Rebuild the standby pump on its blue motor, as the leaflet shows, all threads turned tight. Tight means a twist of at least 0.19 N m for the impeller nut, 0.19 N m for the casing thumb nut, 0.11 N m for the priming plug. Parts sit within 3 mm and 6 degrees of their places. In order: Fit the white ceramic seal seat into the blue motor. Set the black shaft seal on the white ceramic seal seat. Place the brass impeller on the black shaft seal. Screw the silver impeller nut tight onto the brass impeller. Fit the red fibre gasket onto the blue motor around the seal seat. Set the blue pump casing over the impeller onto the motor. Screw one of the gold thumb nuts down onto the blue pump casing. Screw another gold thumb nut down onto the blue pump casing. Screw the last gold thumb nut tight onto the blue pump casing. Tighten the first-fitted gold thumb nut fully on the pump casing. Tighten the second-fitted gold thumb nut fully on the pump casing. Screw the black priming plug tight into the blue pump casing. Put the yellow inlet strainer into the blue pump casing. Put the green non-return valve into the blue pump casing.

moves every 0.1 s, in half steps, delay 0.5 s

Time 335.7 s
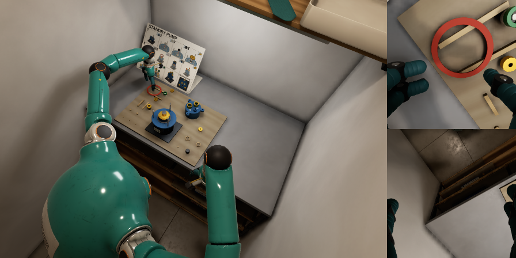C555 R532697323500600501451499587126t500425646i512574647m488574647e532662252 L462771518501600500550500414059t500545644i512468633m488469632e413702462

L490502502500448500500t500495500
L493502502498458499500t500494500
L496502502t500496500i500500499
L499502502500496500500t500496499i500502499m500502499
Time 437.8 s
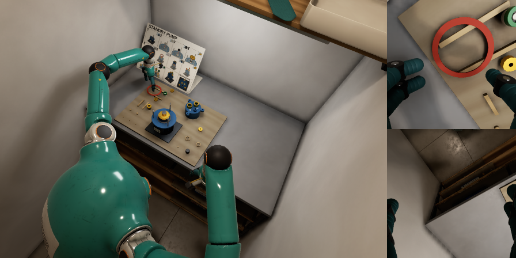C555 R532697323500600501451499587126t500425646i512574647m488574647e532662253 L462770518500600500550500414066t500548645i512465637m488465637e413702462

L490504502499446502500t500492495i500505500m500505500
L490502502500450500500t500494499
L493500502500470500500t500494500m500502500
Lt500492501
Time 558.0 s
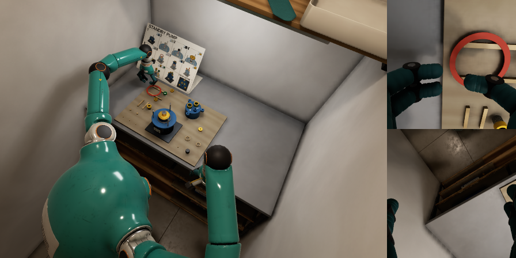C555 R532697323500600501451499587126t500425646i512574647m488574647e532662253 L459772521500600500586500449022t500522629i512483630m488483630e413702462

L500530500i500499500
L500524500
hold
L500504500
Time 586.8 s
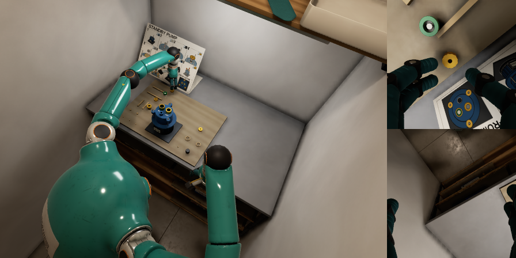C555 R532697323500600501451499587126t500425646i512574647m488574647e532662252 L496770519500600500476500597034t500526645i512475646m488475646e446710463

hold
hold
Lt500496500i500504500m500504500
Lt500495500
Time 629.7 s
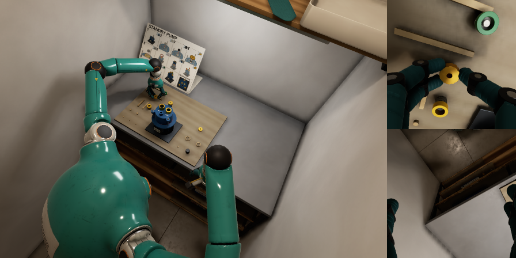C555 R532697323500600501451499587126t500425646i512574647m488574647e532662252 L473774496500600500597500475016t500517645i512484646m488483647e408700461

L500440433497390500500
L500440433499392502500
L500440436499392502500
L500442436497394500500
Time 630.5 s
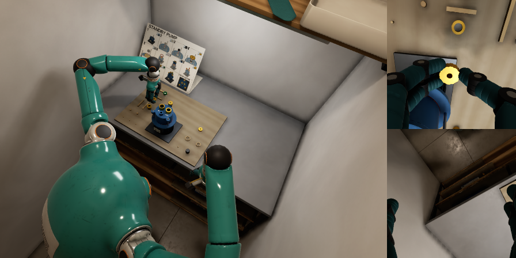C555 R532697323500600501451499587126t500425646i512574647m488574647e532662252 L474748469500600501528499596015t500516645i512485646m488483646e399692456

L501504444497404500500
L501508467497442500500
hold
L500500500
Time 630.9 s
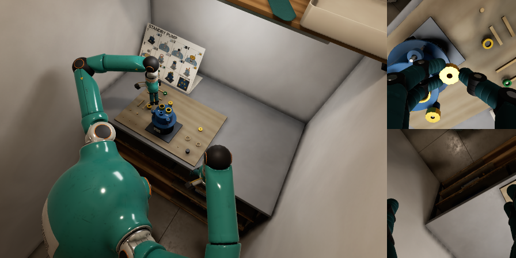C555 R532697323500600501451499587126t500425646i512574647m488574647e532662252 L474737455500600501452500588015t500516645i512485646m488483646e400691456

hold
L500500500
L503504500
L504510501
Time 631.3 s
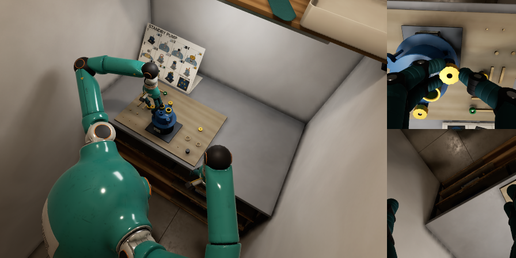C555 R532697323500600501451499587126t500425646i512574647m488574647e532662252 L474737445500600500413500550015t500516645i512485646m488483646e401692456

L502514501
L500514500
L500514500
L500514500
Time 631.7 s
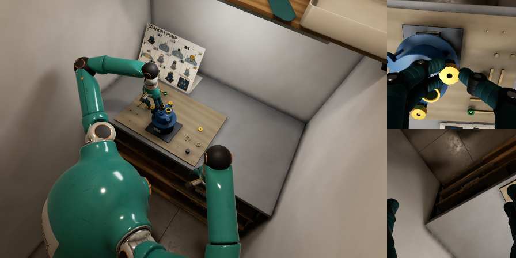C555 R532697323500600501451499587126t500425646i512574647m488574647e532662252 L475737445500600500414500550015t500516645i512485646m488483646e401692456

hold
L500504500t500490496i500507497m500509497
L500504500500498500500t500489496i500508497m500510497
Lm500511497
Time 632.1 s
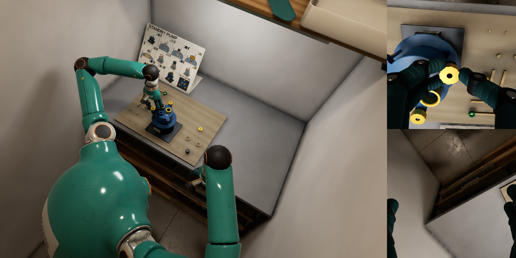C555 R532697323500600501451499587126t500425646i512574647m488574647e532662252 L475740445500600500414500550015t500516645i512485646m488483646e401692456

hold
hold
L502504501500550500500
L502504501500600500500
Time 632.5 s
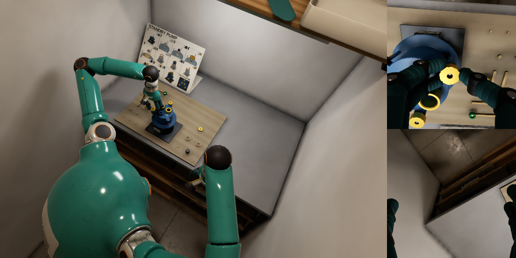C555 R532697323500600501451499587126t500425646i512574647m488574647e531662252 L475741445500600500413500550015t500517645i512485646m488483646e401692456

L503504503500620500500
L503504503500620500500
L503504503500620500500
L503504500500622500500
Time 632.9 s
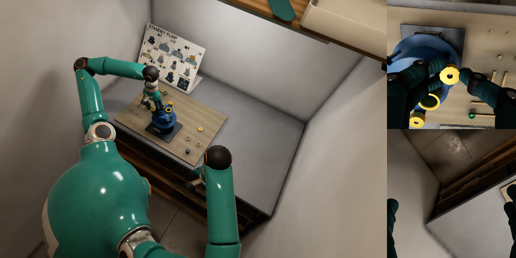C555 R532697323500600501451499587126t500425646i512574647m488574647e532662252 L475741445500600500421500561015t500517645i512485646m488484646e401692456

L503504500500624500500
L504504498500622500500
L504504498502622501500
L503504497500622500500
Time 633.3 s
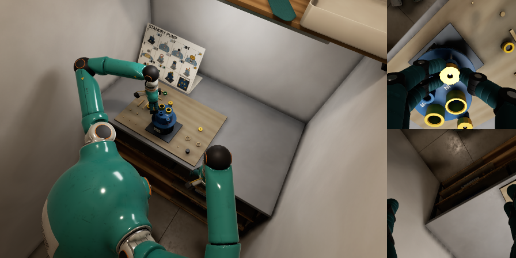C555 R532697323500600501451499587126t500425646i512574647m488574647e532662252 L475741446501600500495500600015t500517645i512485646m488484646e401692456

L503504497500622500500
L503502497500622500500
L501504496500622500500
L500504497500622500500
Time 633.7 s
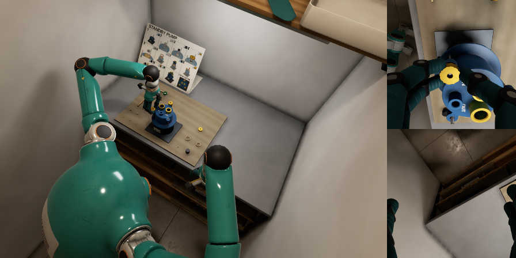C555 R532697323500600501451499587126t500425646i512574647m488574647e532662252 L476741446500600500575500566015t500517645i512485646m488484646e402692457

L500504497500622500500
L498504496500622500500
L498504496500622500500
L497504497500624500500
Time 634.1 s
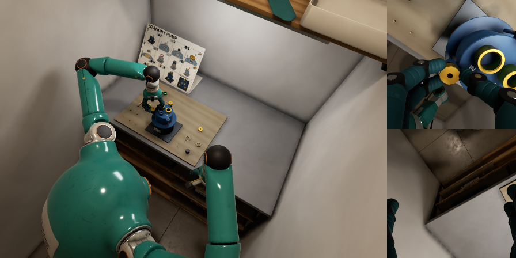C555 R532697323500600501451499587126t500425646i512574647m488574647e532662252 L476741445500600500599500484015t500517645i512485646m488484647e402693457

L497504497500622500500
L497504497500622500500
L497504500499622502500
L497504500499622502500
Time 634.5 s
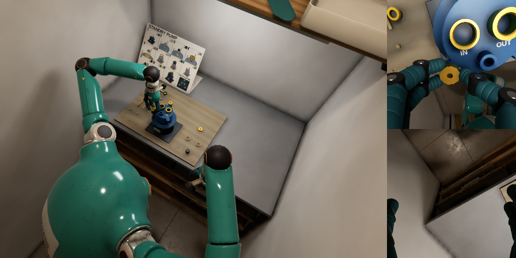C555 R532697323500600501451499587126t500425646i512574647m488574647e532662252 L476741445500600500550500413015t500517645i512485646m488484647e402692457

L497504500500622500500
L497504500500622500500
L497504503500622500500
L499504502500614500500
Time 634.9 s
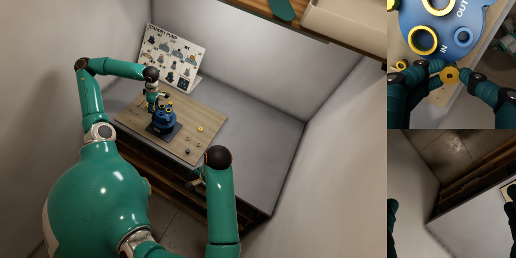C555 R532697323500600501451499587126t500425646i512574647m488574647e532662252 L475741445501600500464500407015t500517645i512485646m488484647e401692457

L499502502500572500500
L499504502499528502500
hold
hold
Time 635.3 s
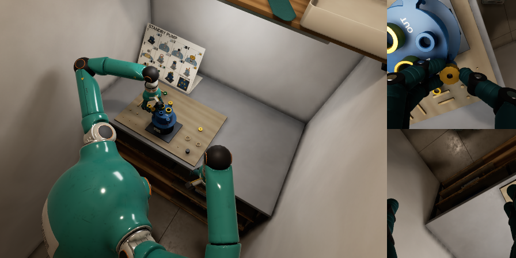C555 R532697323500600501451499587126t500425646i512574647m488574647e531662252 L475741445501600500405501470015t500517645i512485646m488484647e401692456

Lt500491497i500506498m500508497
Lt500497499i500502499m500503499
Lt500501500i500499500m500499500
Lt500502500i500498500m500498500
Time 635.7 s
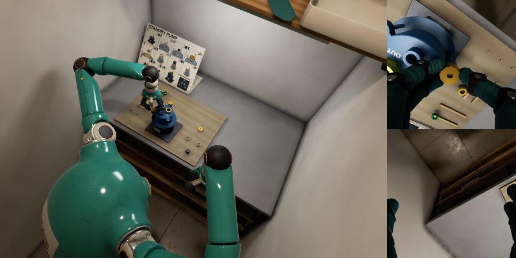C555 R532697323500600501451499587126t500425646i512574647m488574647e532662252 L475741445501600500400501501015t500517645i512485646m488484647e401692456

Lt500503500i500497500m500497500
Lt500504500i500496500m500496500
Li500497500m500495501
Lm500495501
L502502501500492500500m500494501
L501500498500450500500
L501500498499406502500m500494501
L502500501499382502500m500494501
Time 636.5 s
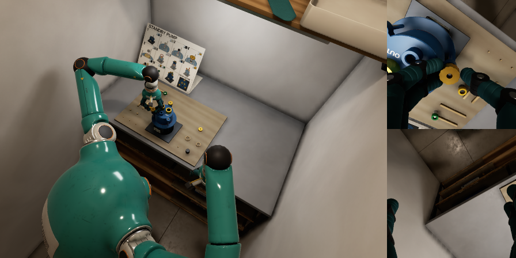C555 R532697323500600501451499587126t500425646i512574647m488574647e532662252 L475741445501600500400501502022t500521645i512481646m488482646e401692456

L502500501500378500500
L501500498500378500500m500501500
L501500498500378500500i500498501
L503500500499380502500
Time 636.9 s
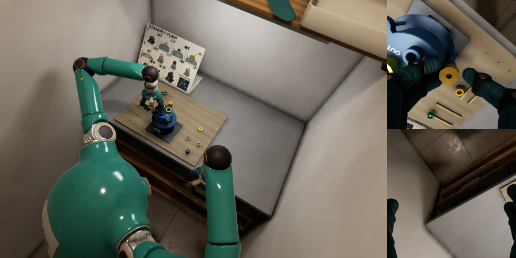C555 R532697323500600501451499587126t500425646i512574647m488574647e531662252 L475741445501600500403501477025t500522645i512480646m488480646e401692456

L503500500499378502500m500502500
L503500500500378500500i500499500
L502500501500378500500
L502500501500380500500
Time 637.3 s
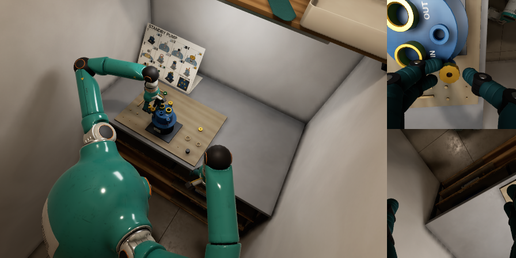C555 R532697323500600501451499587126t500425646i512574647m488574647e532662252 L475741445501600500457500410027t500522645i512481646m488476647e401692456

L502500501500378500500
L502500501500378500500
L500500503500378500500
L500500503500380500500
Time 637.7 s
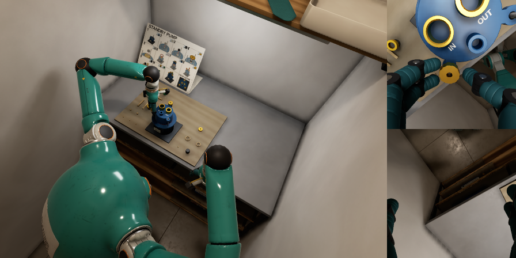C555 R532697323500600501451499587126t500425646i512574647m488574647e532662252 L476741445500600500543500410026t500522645i512479647m488478647e402693457

L500500503500380500500
L499500502500378500500
L499500502500378500500t500501500
L499502502500378500500
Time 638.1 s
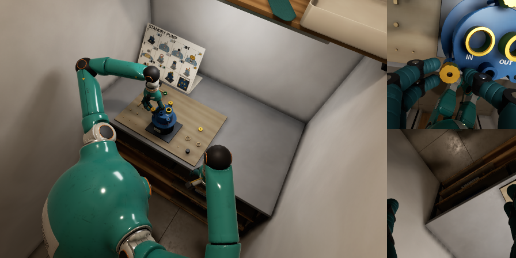C555 R532697323500600501451499587126t500425646i512574647m488574647e532662252 L476741445500600499598499478026t500522645i512479646m488478647e402693457

L499500502499380502500
L497500500499380502500
L497500500500378500500
L497500500500378500500
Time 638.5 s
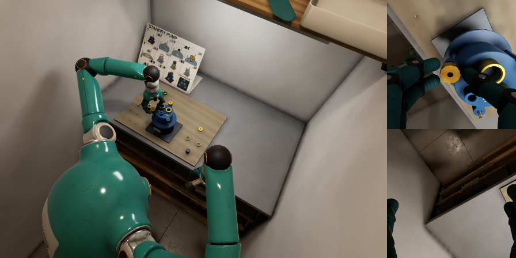C555 R532697323500600501451499587126t500425646i512574647m488574647e532662252 L476741446501600500578499563026t500522645i512479646m488478647e402693457

L498500499500378500500
L498502499500378500500
L498502499500388500500t500496500i500504500m500505500
L498500499500428500500t500495500i500505500m500506500
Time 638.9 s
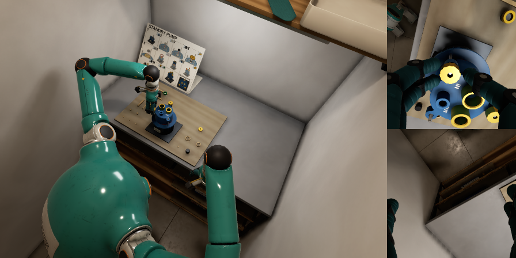C555 R532697323500600501451499587126t500425646i512574647m488574647e532662252 L475741446500600500501500600027t500523645i512479646m488478647e401692457

Lm500506500
Lt500495500i500505500m500506500
Lt500495500i500505500m500501499
Lt500499500i500501500m500502499
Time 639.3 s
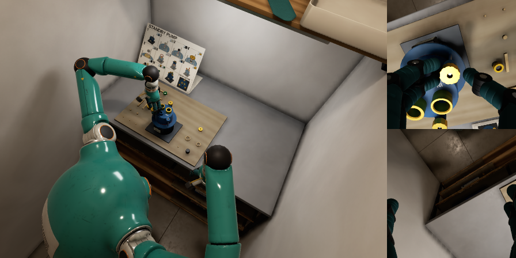C555 R532697323500600501451499587126t500425646i512574647m488574647e532662252 L475741446500600500422500563027t500523645i512479646m488479647e401692456

Lt500496498i500503498m500506497
Lt500492496i500506497m500510497
L500500500500508500500i500507497
L502500501500548500500t500492497
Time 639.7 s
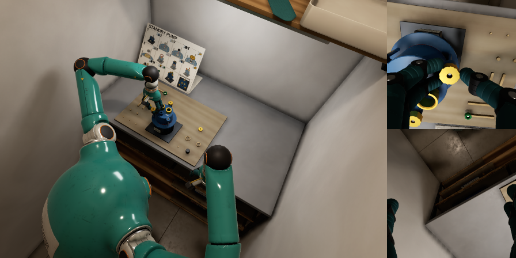C555 R532697323500600501451499587126t500425646i512574647m488574647e532662252 L475741445500600500411500545017t500517646i512484647m488483648e401692456

L502500501500594500500
L502500501500616500500
L502500501500620500500
L503500500500622500500t500490496i500507498m500509497
L503500500500622500500t500489495i500508497m500510496
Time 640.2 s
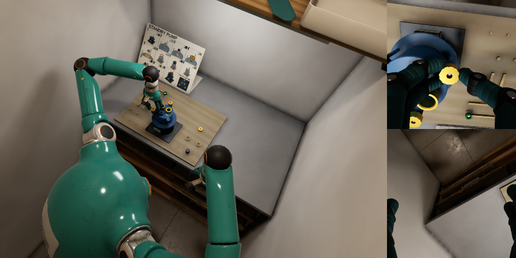C555 R532697323500600501451499587126t500425646i512574647m488574647e532662252 L475741446500600500412500547014t500516645i512485646m488484647e401692456

L503500500500622500500t500488495i500508497m500511496
L501500498500622500500
L501500498500622500500
L503500497500622500500
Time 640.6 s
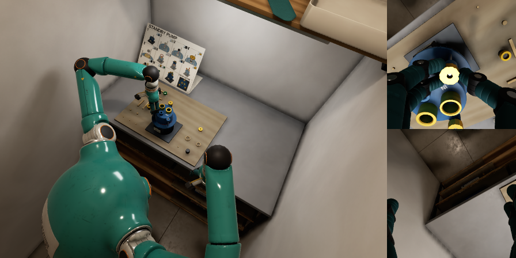C555 R532697323500600501451499587126t500425646i512574647m488574647e532662252 L475742446500600500481500598014t500516645i512485646m488485647e401692457

L503500497500622500500e501496498
L500500497500622500500
L500500497501630498500
L500500497500626500500t500490496i500507498m500509497
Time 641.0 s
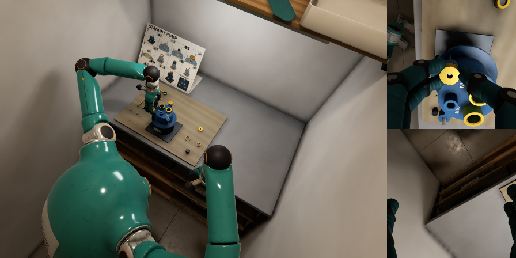C555 R532697323500600501451499587126t500425646i512574647m488574647e532662252 L476742446500600500565500576014t500516645i512485646m488485647e402693457

L498500496500622500500t500488495i500508497m500510496
L498500496500624500500
L497500497500622500500
L497500497500622500500
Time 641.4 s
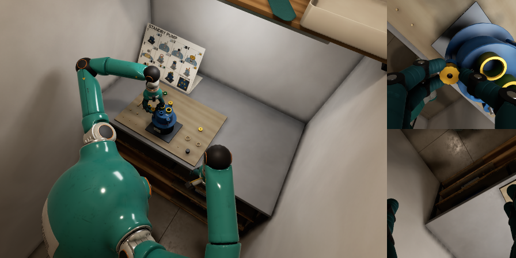C555 R532697323500600501451499587126t500425646i512574647m488574647e531662252 L476742445500600500599500510014t500516645i512485646m488485647e402693457

L497500497500620500500
L497500500500620500500
L497500500500622500500
L497500500500622500500
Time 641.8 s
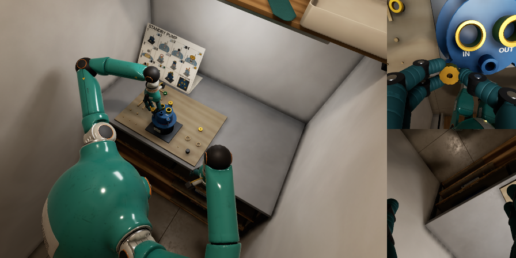C555 R532697323500600501451499587126t500425646i512574647m488574647e531662252 L476742445500600500559500420014t500516645i512485646m488485646e402693457

L497500500500622500500
L499500502500622500500t500491496i500507498m500509497
L499500502499622502500t500493498i500505499m500508498
L499500502499614502500t500491497i500506498
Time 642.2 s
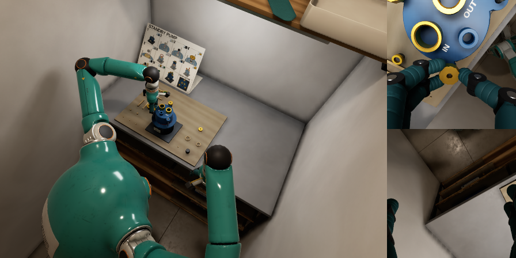C555 R532697323500600501451499587126t500425646i512574647m488574647e531662252 L475742445500600500475500403014t500516645i512485646m488485646e401692457

L499500502500572500500t500490496i500508497m500510497
Lt500491496i500507497m500508497
Lt500492497i500506498m500507497
L500500500
